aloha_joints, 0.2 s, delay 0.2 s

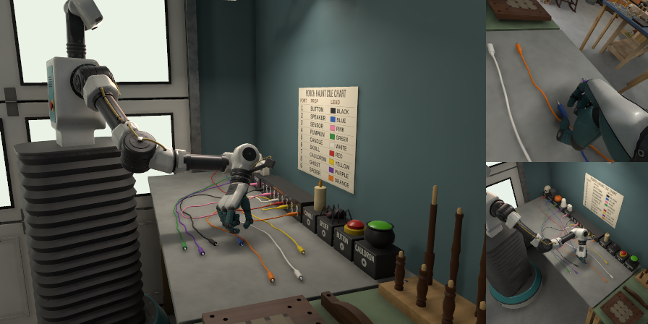R joints 7 51 72 23 -106 152, 269 -677 30, 12 -22 -97, -96 -29 -5, 12, tips 17 28 107, 18 66 108, 6 43 74, -10 40 66, -21 39 60. Torso joints 327. Base. Camera -270 -1491 419, 55 82 -19, 83 -56 -2
[0.119, 0.891, 1.262, 0.404, -1.858, 2.657, 0.12, 0.017, 0.028, 0.107, 0.018, 0.066, 0.108, 0.006, 0.043, 0.074, -0.010, 0.040, 0.066, -0.021, 0.039, 0.060, 0.327, 0.000, 0.000, 0.000]

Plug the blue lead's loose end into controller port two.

[0.165, 0.864, 1.174, 0.383, -1.848, 2.678, 0.12, 0.017, 0.028, 0.107, 0.018, 0.066, 0.108, 0.006, 0.043, 0.074, -0.010, 0.040, 0.066, -0.022, 0.039, 0.060, 0.327, 0.000, 0.000, 0.000]
